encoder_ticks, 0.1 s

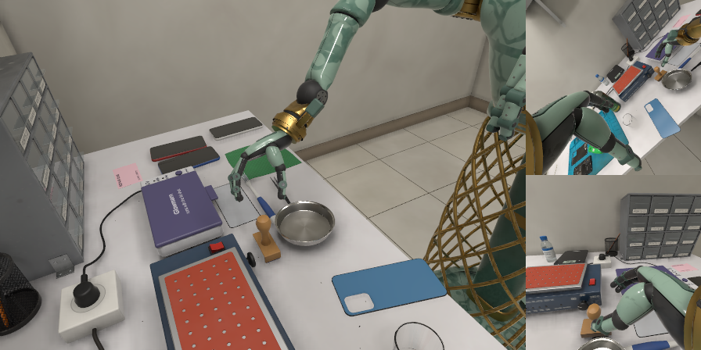R joints 105 8 18 69 -15 15 47, 597 -94 104, 33 63 -71, 89 -46 0, 60, tips 13 3 105, 18 75 106, 3 75 105. L joints 152 48 57 125 96 69 -109, 374 150 287, 0 0 -100, -100 0 0, 81, tips 13 10 103, 18 -89 104, 3 -90 105. Torso joints 641. Camera 746 337 459, -28 -77 -57, -91 41 -9
3245,2138,2247,2830,1877,2223,2587,60,13,3,105,18,75,106,3,75,105,3778,2593,2694,3472,3138,2835,813,81,13,10,103,18,-89,104,3,-90,105,641

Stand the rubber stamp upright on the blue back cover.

3206,2119,2247,2793,1885,2228,2587,53,13,6,105,18,72,106,3,70,105,3778,2593,2694,3472,3137,2835,813,81,13,10,103,18,-89,104,3,-90,105,641
